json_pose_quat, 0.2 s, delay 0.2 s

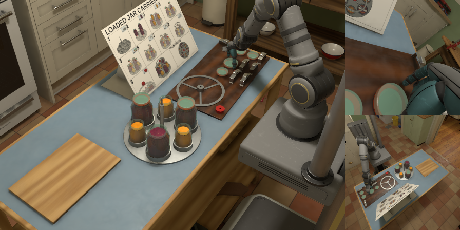R 452 -262 833, 0 0 -100, 70 -71 0, 50, tips 12 -3 105, 12 81 105, 5 37 62. Base. Camera -148 986 1816, 42 -59 -69, -81 -59 0
{"arm": {"position": [0.452, -0.262, 0.833], "rotation": [0.002, -0.926, -0.378, -0.001], "gripper": 0.050, "thumb": [0.012, -0.003, 0.105], "index": [0.012, 0.081, 0.105], "middle": [0.005, 0.037, 0.062]}, "base": [0.000, 0.000, 0.000]}

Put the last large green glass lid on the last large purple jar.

{"arm": {"position": [0.453, -0.262, 0.823], "rotation": [-0.002, -0.926, -0.378, -0.002], "gripper": 0.049, "index": [0.013, 0.082, 0.105]}}
